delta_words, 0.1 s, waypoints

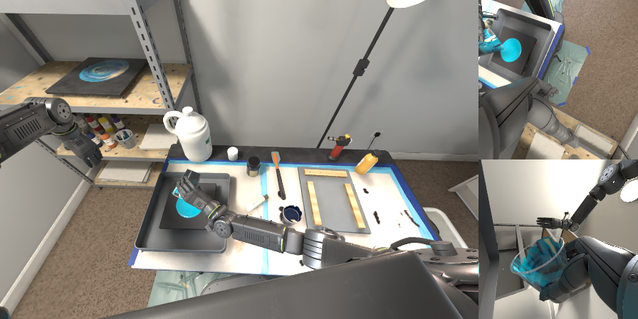R -186 590 328, -40 25 88, -71 -69 -13, 65, tips 12 -3 105, 18 78 106, 3 72 106, -11 72 103, -23 73 92. L -559 492 392, -63 73 26, -64 -68 35, 81, tips 12 10 103, 18 -86 105, 3 -90 106, -10 -90 102, -24 -86 87. Base. Head -10 53. Camera 754, 0 79 61, 100 0 0

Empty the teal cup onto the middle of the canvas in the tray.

R right 17 down 35 away 24 tipnear 24 cw 4 tipleft 13 close 14t500505501i500500500m501495500r500501500l500501500 L right 0t500500500i500497499m500500500r500500500l500498500 B500501500 E503501
